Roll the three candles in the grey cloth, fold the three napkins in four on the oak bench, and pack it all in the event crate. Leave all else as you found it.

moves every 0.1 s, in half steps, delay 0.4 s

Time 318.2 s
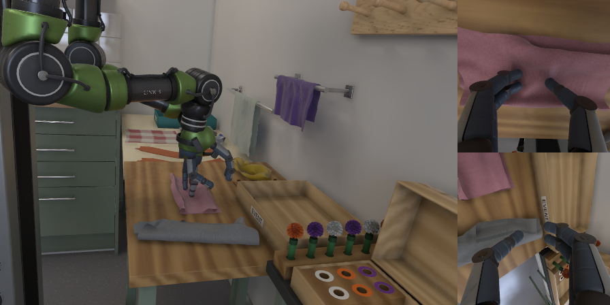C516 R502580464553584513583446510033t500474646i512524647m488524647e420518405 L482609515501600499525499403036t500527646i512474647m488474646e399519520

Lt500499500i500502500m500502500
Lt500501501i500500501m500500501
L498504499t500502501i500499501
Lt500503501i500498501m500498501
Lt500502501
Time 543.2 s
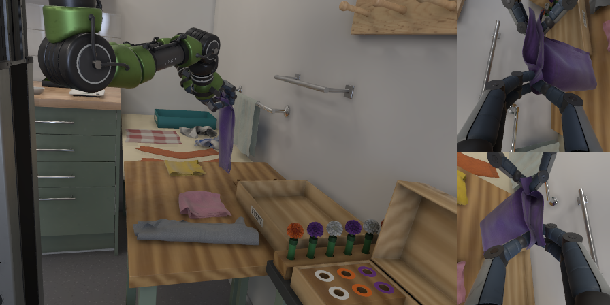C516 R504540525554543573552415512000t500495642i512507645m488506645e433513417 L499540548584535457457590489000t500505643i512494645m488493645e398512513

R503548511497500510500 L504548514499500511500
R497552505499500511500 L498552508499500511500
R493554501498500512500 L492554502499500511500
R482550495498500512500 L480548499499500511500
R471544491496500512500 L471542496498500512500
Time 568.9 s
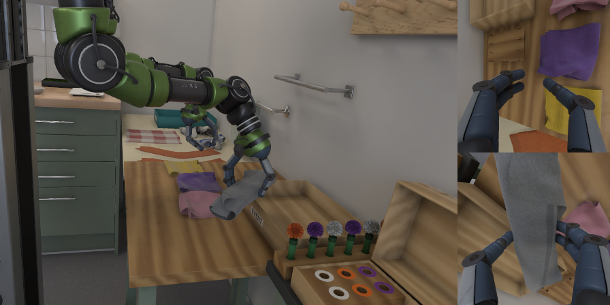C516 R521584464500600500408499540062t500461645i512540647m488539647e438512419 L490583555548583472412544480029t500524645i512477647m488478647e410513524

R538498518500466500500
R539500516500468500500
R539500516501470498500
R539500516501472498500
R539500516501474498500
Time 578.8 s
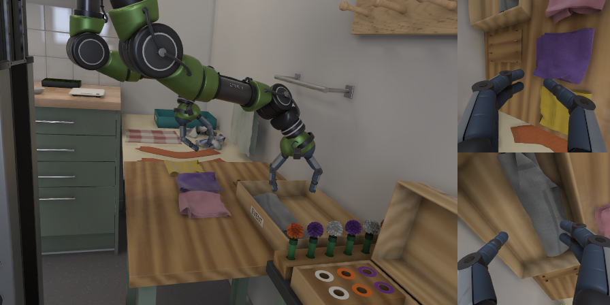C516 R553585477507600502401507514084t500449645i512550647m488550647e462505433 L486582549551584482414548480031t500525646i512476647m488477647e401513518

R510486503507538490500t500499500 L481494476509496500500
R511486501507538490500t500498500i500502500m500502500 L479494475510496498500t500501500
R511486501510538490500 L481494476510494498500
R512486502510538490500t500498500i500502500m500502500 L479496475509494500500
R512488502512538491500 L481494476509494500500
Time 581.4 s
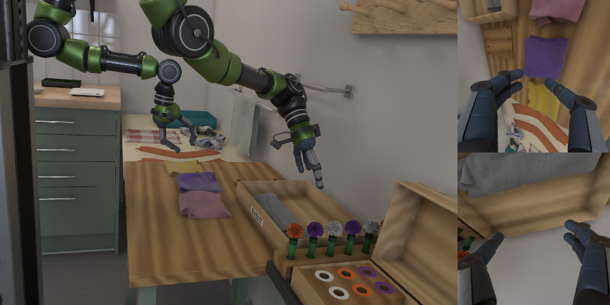C516 R565577480538592508487497599099t500442645i512557647m488557647e475495446 L473579532552585512417553481035t500527646i512475647m488474647e374507516

R498560499e505548503 L498560499e504554500
R498558499e504548502 L498558499e504554500
R498548499e500552500 L498548499e502552501
R498530499e496550495 L498532499e500546500
hold
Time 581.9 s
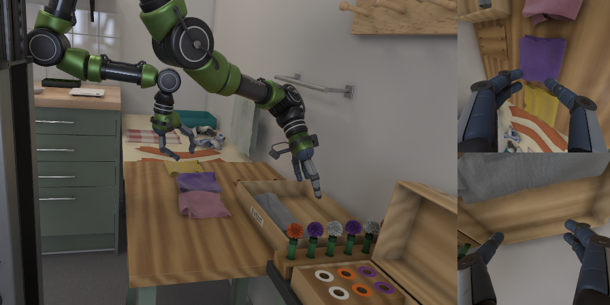C516 R565585480538592508487497599099t500442645i512557647m488557647e476500446 L473587532552585512417553481035t500527646i512475647m488474647e374513517

hold
hold
hold
hold
R499506497
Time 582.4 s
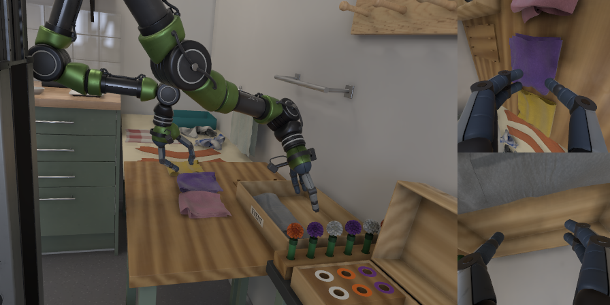C516 R565593481538592508487497599099t500442645i512557647m488557647e475511446 L473595532552585512417553481035t500527646i512475647m488474647e374523516

R497512496
R497520496
R497526496503502499500
R495532497
R495534497
R493532496
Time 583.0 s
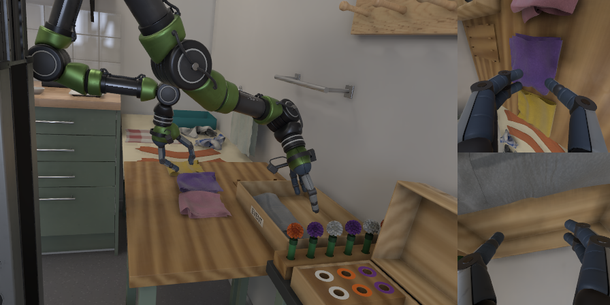C516 R565594480538592508487497599099t500442645i512557647m488557647e476511446 L473595532552585512417553481035t500527646i512475647m488474647e374523516

R493528496
R491524495
R491522495
R489518494
R488512496
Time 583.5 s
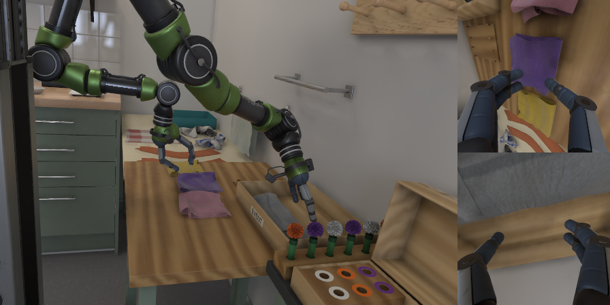C516 R564601480538592509488496599099t500442645i512557647m488557647e478508448 L473595532552585512417553481035t500527646i512475647m488474647e374523516

R488506496
R487504495
R487502495
R484500496
hold
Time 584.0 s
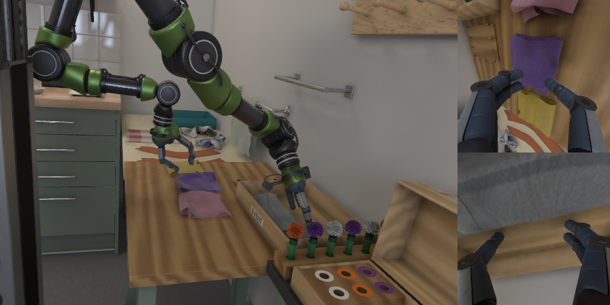C516 R562606479538592509488496599099t500442645i512557647m488557647e480506449 L473595532552585512417553481035t500527646i512475647m488474647e374523516

hold
hold
hold
R496498498
R493498496t500499500
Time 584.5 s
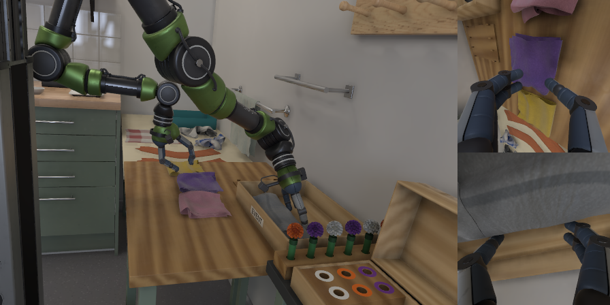C516 R560607479538592509488496599099t500442645i512557647m488557647e477509448 L473595532552585512417553481035t500527646i512475647m488474647e374523516

R491498495
R488498496500498500500
R488496496
R487498495
R488496496
R488498496
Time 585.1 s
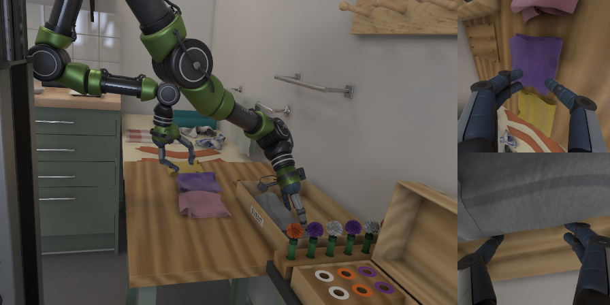C516 R559606478538592509488496599099t500441646i512557647m488557647e476510447 L473595532552585512417553481035t500527646i512475647m488474647e374523516

R488498496
R488496496
R488496496i500501499
R488496496
R488498496
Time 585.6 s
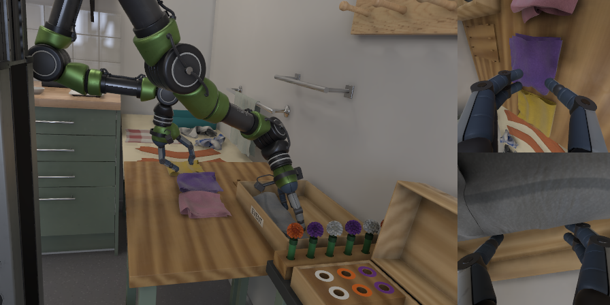C516 R557606478538592509487496599099t500441646i512557647m488557647e472513445 L473595532552585512417553481035t500527646i512475647m488474647e374523516

R490496497
R491498495
R493498496
hold
Rt500501500
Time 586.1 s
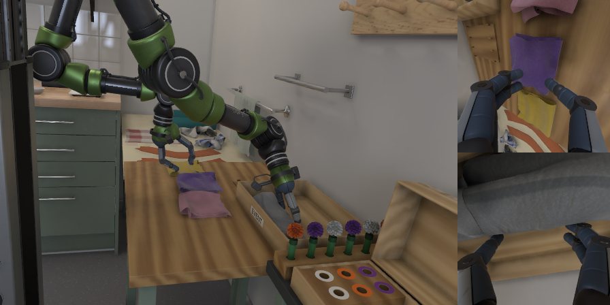C516 R555606477538592509487496599100t500441646i512558646m488557647e469515443 L473595532552585512417553481035t500527646i512475647m488474647e374523516

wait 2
R500498500i500500501
R503498499
R506494501i500499501 L497500496499500502500
R511492501i500499500 Lt500499500m500501500
R511486501 L497502496498500504500
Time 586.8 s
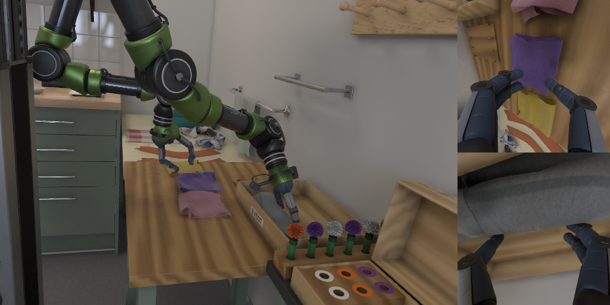C516 R554606477538592509487496599099t500441645i512558646m488557647e468516442 L473595532552585512417553481035t500527646i512475647m488474647e374523516

R509480500500502500500i500501500 L496504498498502504500i500501500
R506466501i500499500 L496506498498500508500t500499500m500501500
R503452499t500502500i500498500m500498500 L496508498499500511500
R501442498501504498500t500504500 L496510498498500512500t500496499i500504499m500503499
R499440497502506496500t500503500i500498500 L495512497497500514500t500498500i500502500m500502500
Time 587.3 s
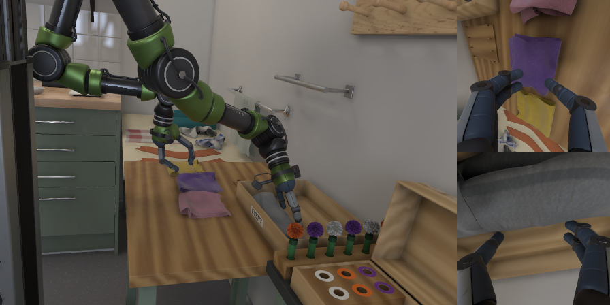C516 R556605477538592509487496599099t500442645i512558647m488557647e470515443 L473595532551585512417552481034t500526646i512475647m488475647e374524517

R499446497504508497500t500503500i500498500 L495510497497500514500t500497499i500503499m500503499
R493458496505510498500t500507500i500494500m500495500 L495510497498500512500t500501500i500499500m500499500
R486466492507516499500t500501500i500500499m500500499 L496510498497500510500t500501500i500500501m500501500
R477472488512522499500t500505500i500496500m500496500 L496510498497500510500t500501500i500499500m500499500
R467476482514530499500t500502500i500497500 L496510498498500508500t500497500i500503500m500502500
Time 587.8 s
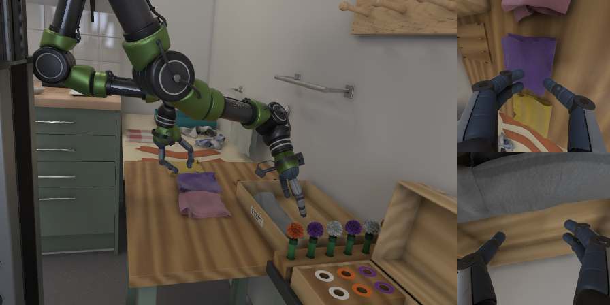C516 R557595478539592508489495599094t500444645i512556647m488556647e467517441 L472597532544589510413545481029t500523645i512477646m488477646e378525517

R459478478516534500500t500503500i500497500 L496508498498500508500t500501500i500501499m500499500
R452480474518538501500t500507500i500494500m500494500 L496508498498500508500t500497500i500503500m500502500
R451482474520540501500t500505500m500496500 L496508498498500508500t500501500i500501500m500499500
R449486473520542501500i500495500m500496500 L496510498499500506500t500497500i500502500m500502500
R450488475520540501500t500503500i500495500m500495500 L498508499499500506500t500501500i500499500m500500501
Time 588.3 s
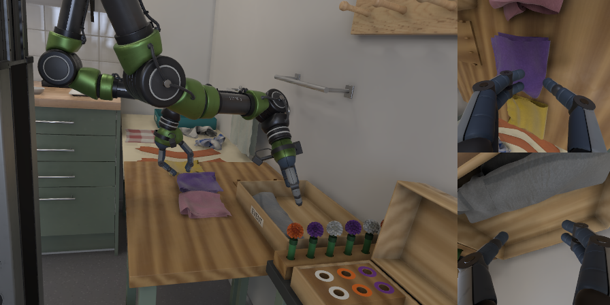C516 R554587476541591509503489599085t500450645i512552647m488552647e462520437 L471600531537593508410538480028t500523645i512478647m488477646e382526517

R450490475520538501500i500495500 L498508499499500506500
R453492477520536501500t500505500i500495500m500495500 L498508499499500506500
R453496477517534502500i500495500m500495500 L498510499499500506500
R452496479517532502500t500505500i500495500m500495500 L498510499499500506500
R451496478517532502500t500503500i500496500m500495500 L498510499499500506500
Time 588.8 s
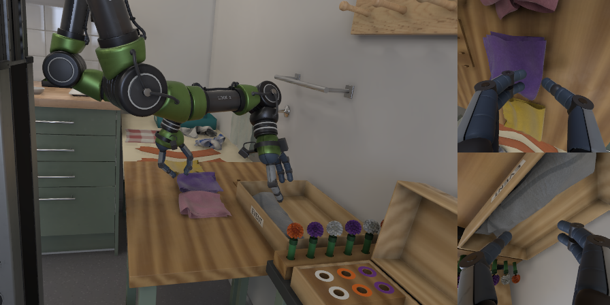C516 R543584470544590509532475591073t500455645i512545646m488546647e454524431 L471602531532595507408532479025t500521645i512480646m488478646e385527518

R451496478518534501500t500503500i500498500m500498500 L498508499499500506500m500501499
R451498478518534501500t500508499i500494499m500495499 L498508499499500506500t500499500
R449498477518532501500t500505500i500495500m500495500 L498508499499500506500
R449498477519532503500t500503500m500495500 L498508499499500506500
R447496476519532503500t500502500m500498500 L498508499499500506500
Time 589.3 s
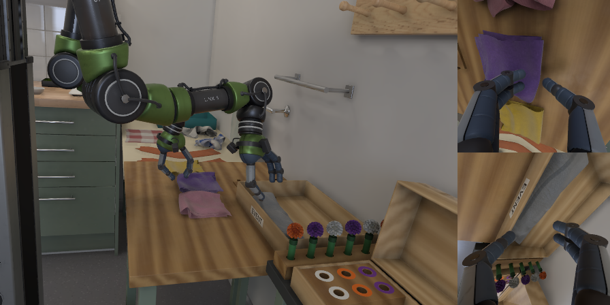C516 R533582466545589510554464576060t500461646i512538646m488539647e446527424 L470604531527596506406528479027t500523645i512479646m488478647e389527518

R447496476520532501500t500507499i500495500m500495500 L500508500499500506500
R447498476518532501500t500501500i500499500m500499500 L500508500
R451500478517530502500t500503500i500497500m500496500 L498508499498500504500
R453500482515526501500t500500501i500497500m500497500 L498506499498500504500
R463498485512520502500t500502500i500498500m500498500 L500504500
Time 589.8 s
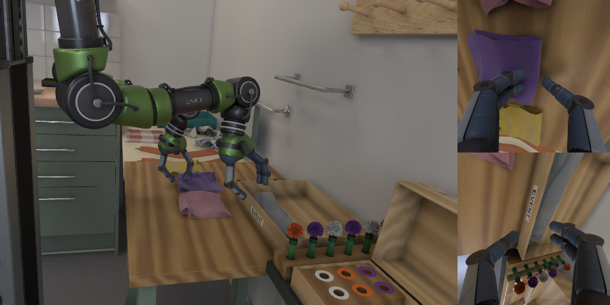C516 R522582461547588511571456554049t500467645i512533646m488534647e436529417 L470606531522597505405523479026t500522645i512479646m488479646e392528519

R472498489509516500500t500507498i500494499m500495499
R483498493t500499500i500499500m500498500
Rt500498500 L498500499
hold
hold
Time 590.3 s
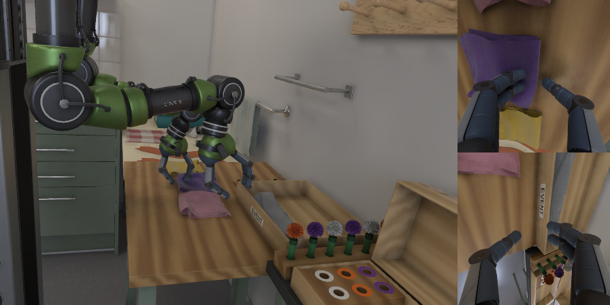C516 R512582457548587511581451532041t500471645i512529646m488530647e426529411 L470608531519598504404520479026t500522645i512479646m488479646e394528519

hold
Lt500501500m500499500
Lt500497499i500503499m500502499
L500500500t500499500i500501500m500501500
Lt500495499i500504499m500503500
Lt500491497i500507498m500507498
Lt500501501i500500501m500500501
Lt500499500i500501500m500501500
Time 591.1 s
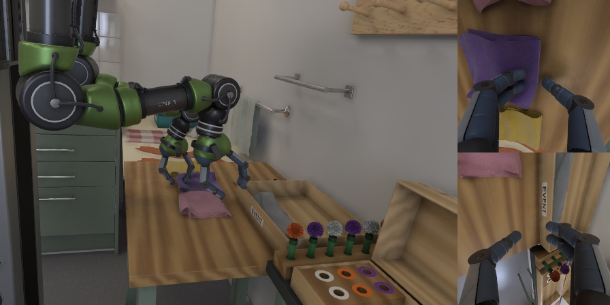C516 R510582456549587511582450528040t500471645i512527646m488528646e424529409 L470608531519598504404519478024t500521645i512480646m488480646e394528519

Lt500497500i500503500m500503500
Lt500491497i500507498m500507498
L500500500t500491497i500508498m500508498
Lt500493498i500506498m500506498
L502500501i500504499m500503499
Lt500501501i500501500m500500501
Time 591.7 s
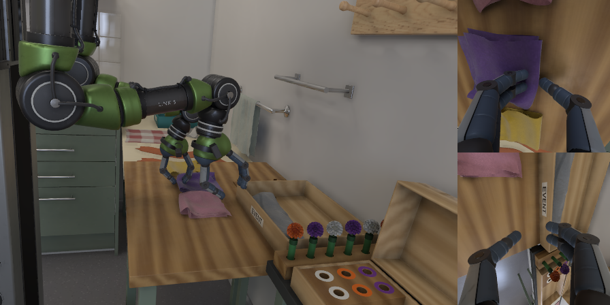C516 R510582456549587511582450528040t500471645i512527646m488528646e424529409 L471609531519598504404519478016t500516644i512484646m488483646e395528519

L500500500t500500501i500501501m500501501
L500500500
Lt500496499i500503499m500504499
L500500500t500497499i500503499
L500500500t500497499i500503499
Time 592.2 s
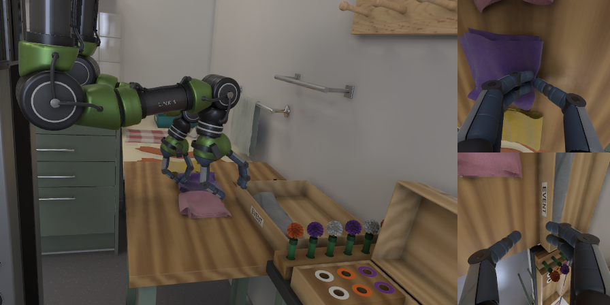C516 R510582456549587511582450528040t500471645i512527646m488528646e424529409 L471609531519598504404519478000t500507642i512491644m488490644e395529519

Lm500503499
L501500498
L501500498t500493497i500507498m500507498
L502500501t500491496i500508497m500508497
Lt500490496i500509497m500508497
Lm500507497
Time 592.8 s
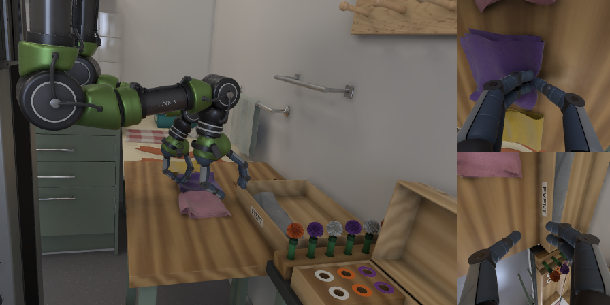C516 R510582456549587511582450528040t500471645i512527646m488528646e424529409 L472609531519598504404519478000t500507642i512492644m488491645e395529519

Lt500492496i500507497
Lt500490495i500509496m500508497
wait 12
L498496499
L500492500502500496500
L500488500
L500484500503500495500
L500484500502500492500
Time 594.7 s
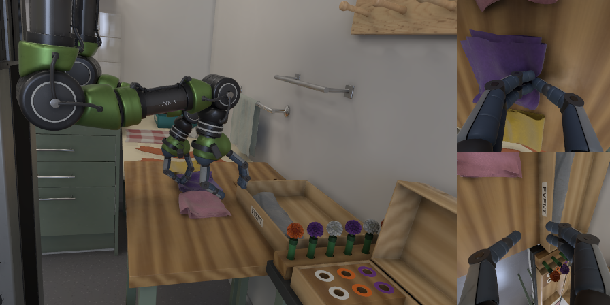C516 R510582456549587511582450528040t500471645i512527646m488528646e424529409 L472609532519598504404519478000t500506642i512493645m488494644e396529519

L500484500502500492500
L500482500502500492500
L502482501502500492500
L502482501503500490500
L502486501502500492500
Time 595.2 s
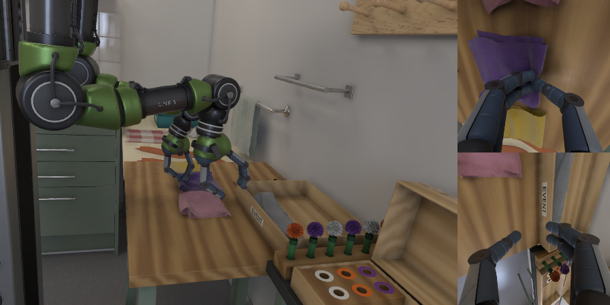C516 R510582456549587511582450528040t500471645i512527646m488528646e424529409 L472607532522597505405522479000t500506642i512493645m488494644e394528519

L503486499502500492500
L503490499501500494500
L502492501501500494500
hold
hold
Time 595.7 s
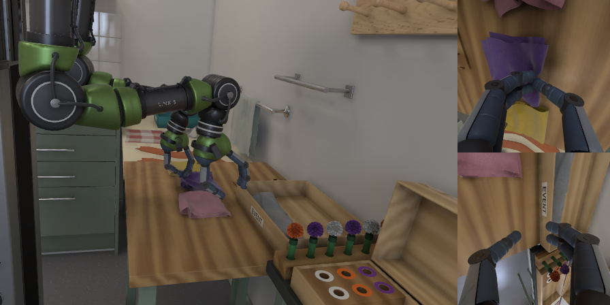C516 R510582456549587511582450528040t500471645i512527646m488528646e424529409 L473603532528596507407529479000t500506642i512493645m488494644e390528519

L498498499
hold
hold
L498496499501500498500
L500492500500500496500
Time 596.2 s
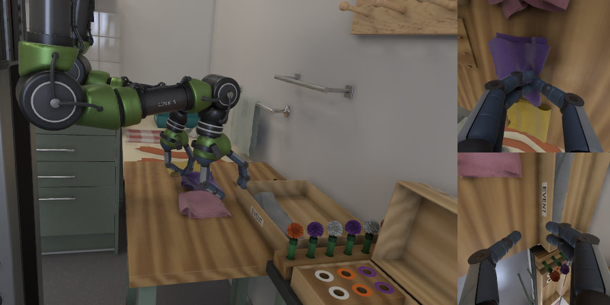C516 R510582456549587511582450528040t500471645i512527646m488528646e424529409 L474602532531595507408532479000t500506642i512493645m488494644e389528518

L502484501502500492500
L504478500503500490500
L508474502502500488500
L511470501503500486500
L512468502503500486500
L512468502504500484500
L514468503504500484500
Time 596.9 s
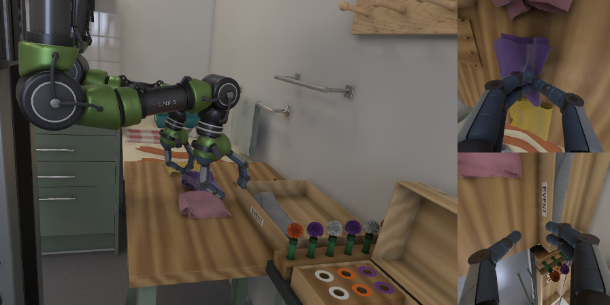C516 R510582456549587511582450528040t500471645i512527646m488528646e424529409 L475599532535593508409536480000t500506642i512493645m488494644e387527518

L514466503504500484500
L514464503503500486500
L517464502501500485500
L519464503501500485500
L520464504501502485500
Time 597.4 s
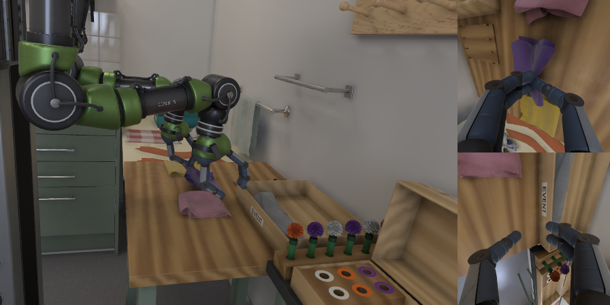C516 R510582456549587511582450528040t500471645i512527646m488528646e424529409 L478593533545589510413546481000t500506642i512493645m488494644e383526518

L522464505501502485500
L524464506501502485500
L524464506500502487500
L525464504500502487500
L523464503500502487500
